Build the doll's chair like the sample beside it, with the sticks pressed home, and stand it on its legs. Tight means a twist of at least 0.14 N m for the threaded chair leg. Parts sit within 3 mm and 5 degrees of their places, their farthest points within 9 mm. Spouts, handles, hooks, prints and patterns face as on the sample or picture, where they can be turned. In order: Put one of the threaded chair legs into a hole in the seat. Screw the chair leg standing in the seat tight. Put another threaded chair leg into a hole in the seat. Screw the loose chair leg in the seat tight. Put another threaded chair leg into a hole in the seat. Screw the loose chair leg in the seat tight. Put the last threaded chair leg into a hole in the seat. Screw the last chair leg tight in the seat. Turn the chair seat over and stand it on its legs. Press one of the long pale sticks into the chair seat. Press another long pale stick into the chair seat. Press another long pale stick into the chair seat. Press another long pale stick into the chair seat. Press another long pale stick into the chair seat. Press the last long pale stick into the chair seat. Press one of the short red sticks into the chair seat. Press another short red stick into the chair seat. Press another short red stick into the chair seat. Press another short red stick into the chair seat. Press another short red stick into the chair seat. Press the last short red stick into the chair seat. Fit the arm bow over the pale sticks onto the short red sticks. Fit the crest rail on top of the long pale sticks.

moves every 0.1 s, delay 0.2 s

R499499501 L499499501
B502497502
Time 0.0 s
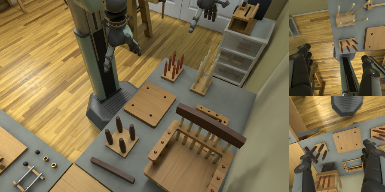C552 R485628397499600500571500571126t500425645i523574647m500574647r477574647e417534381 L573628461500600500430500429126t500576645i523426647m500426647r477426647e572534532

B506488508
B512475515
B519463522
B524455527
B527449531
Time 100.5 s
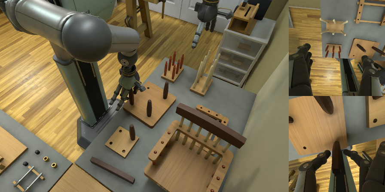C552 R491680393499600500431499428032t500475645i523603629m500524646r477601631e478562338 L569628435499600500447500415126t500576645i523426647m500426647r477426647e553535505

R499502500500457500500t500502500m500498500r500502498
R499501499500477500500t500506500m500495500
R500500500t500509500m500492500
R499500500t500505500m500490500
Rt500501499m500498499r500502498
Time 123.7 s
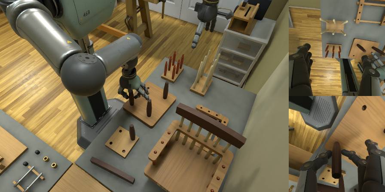C552 R492684393500600500600500503023t500479644i523579645m500519646r477587642e473582330 L569628435499600500447500415126t500576645i523426647m500426647r477426647e552534505

R499499500500481500500i500509495m500501500r500507495
R498499501500460500500i500512492m500501500r500512491
R498499501500450499500t500499500i500515490r500510493e503491502 Le501502498
R499499501500449499500r500508494
R499499500500449500500i500508493r500510492
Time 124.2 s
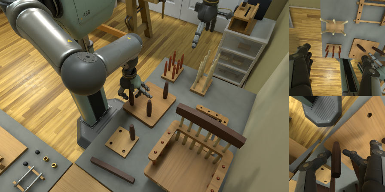C552 R492684393500600500594500533029t500475644i523589640m500523646r477589640e473581331 L569628435499600500447500415126t500576645i523426647m500426647r477426647e552534505

R498499500499448500500i500505496
R499499500500449499500i500504497e503491503
R499499500500448500500r500503497
R499499500500448500500
R498499500500448499500e502492503
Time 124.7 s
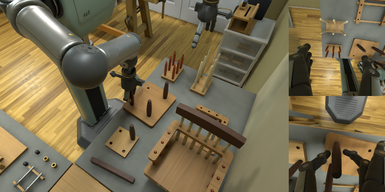C552 R492684393500600500526500597031t500475644i523600631m500523646r477601631e475576332 L569628435499600500447500415126t500576645i523426647m500426647r477426647e552534505

R498499500500448499500r500503497
R498499500499452500500r500503497
R499499500499468500500t500504500m500496500
R499500500500488500500t500507500m500493500
Rt500510500m500490500r500503497
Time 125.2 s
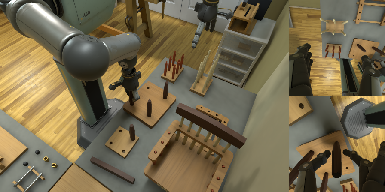C552 R491684393500600500442500581031t500475644i523603629m500523646r477600632e476572334 L569628435499600500447500415126t500576645i523426647m500426647r477426647e552535505

Rt500506498i500498501m500491497r500502498
Rt500516493i500495505m500474487r500500499
Rt500527486i500494505m500459474r500498502
R499500500500503500500t500530483i500494505m500457470r500496503
R499501500500521500500t500531483i500494505m500456470r500495504e500503500
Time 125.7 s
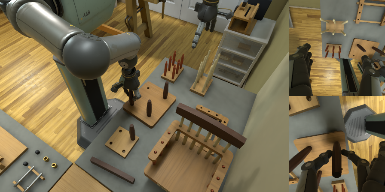C552 R491684393500600500427500568019t500480644i523601631m500517646r477598633e476572334 L569628435499600500447500415126t500576645i523426647m500426647r477426647e552535505

R499502500500542500500i500493505m500456471r500495504
R499503501500552500500t500530484i500493505r500495503
R499504501500553500500i500493504e497511497 Le501501497
R499504500501546500500i500493504r500497502e498509497
R499505500500537500500i500494503r500495503
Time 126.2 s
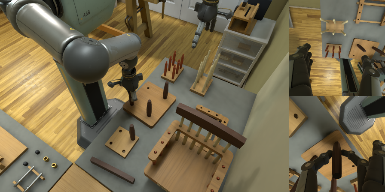C552 R491684393500600500471500596017t500482643i523591638m500517645r477590639e476574333 L569628436499600500447500415126t500576645i523426647m500426647r477426647e552535505

R499505501500530500500i500494503
R499505501500525500500i500494503r500497502
R499505500500515500500i500495502r500498501
hold
R499505501500502500500
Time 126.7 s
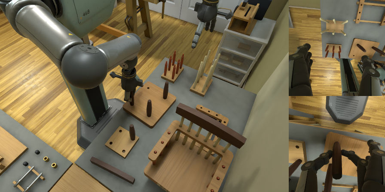C552 R492684393500600500536500593017t500482643i523581643m500517645r477585642e475577332 L569628436499600500447500415126t500576645i523426647m500426647r477426647e553534505

hold
Rr500498501
Rt500524489m500463479
R499503501t500510496m500484494r500499500
R499501501t500499500m500499500r500501499
Rm500501500
hold
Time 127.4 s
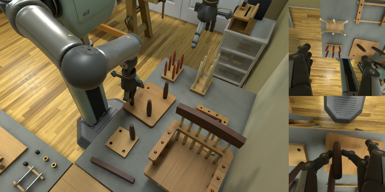C552 R492684393500600500541500591018t500481643i523578645m500517645r477581644e474578332 L569628435499600500447500415126t500576645i523426647m500426647r477426647e552534505

R499500501t500500499r500501500
Rt500498500m500501500
Rm500502500
R499499500m500501500
R499494500t500498500m500502500
R499486500
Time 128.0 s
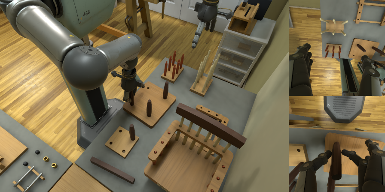C552 R492685393500600500541500591024t500478643i523578645m500520646r477584643e475578332 L569628435499600500447500415126t500576645i523426647m500426647r477426647e552534505

R500476499500499500500t500499500i500502499r500501499
R502467496500497500500t500499501i500512494m500503501r500510494e493473496
R508464488500490500500t500498501i500517491r500512492e488469494
R513467479500482500500t500498501i500516490m500503501r500511492e481471489
R515476466500475500500t500498501i500511492
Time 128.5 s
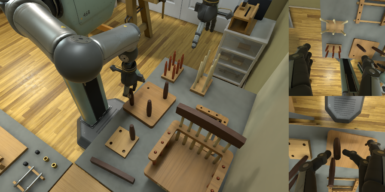C552 R493673392500600500537500593029t500476644i523585641m500523646r477590640e473570331 L569628436499600500447500415126t500576645i523426647m500426647r477426647e552535505

R513486453500468500500i500504496r500505496
R505495445500465500500i500503497
R497501441499464500500t500499500r500505496
R490504444499466500500i500504497r500505496e462497483
R487504449499468500500i500505496
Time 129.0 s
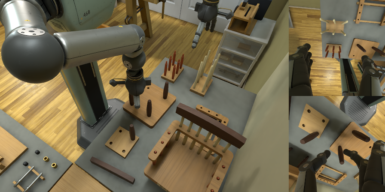C552 R499664369500600501484499599033t500474645i523595636m500524647r477594636e457560321 L569628435499600500447500415126t500576645i523426647m500426647r477426647e552535505

R490503462499476499500i500505496
R493502477499484500500i500504497r500504497
R496501488499491500500i500504496r500504497
Rr500504496
Ri500504496r500503497
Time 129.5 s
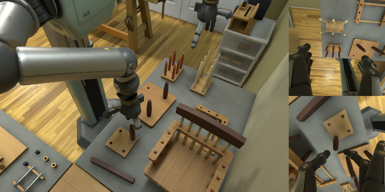C552 R495666348500600501444500583033t500473645i523599633m500525647r477598633e440560314 L569628435500600500447500415126t500576645i523426647m500426647r477426647e552535505

Ri500504496r500504497
Ri500504496
Rr500503497
Rr500501499
hold
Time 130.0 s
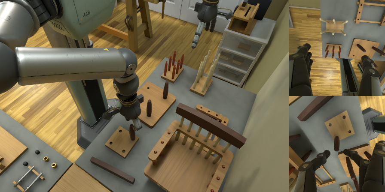C552 R495666348500600500442500581033t500473645i523598633m500525647r477602630e439560314 L569628435499600500447500415126t500576645i523426647m500426647r477426647e552535505

R499499502i500504496
hold
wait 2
R500503500i500504496
R500507500
R499513500500501500500
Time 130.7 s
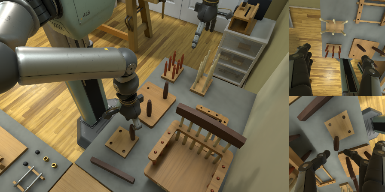C552 R494666348500600500442500581033t500473645i523598633m500525647r477603629e439560314 L569628435499600500447500415126t500576645i523426647m500426647r477426647e552535505

R499517500i500507494
R499520500
R498519500t500502500i500504496m500498500e503518498
R498514500500501500500t500505500i500501499m500494500e503518499
R499509500t500508500m500491500
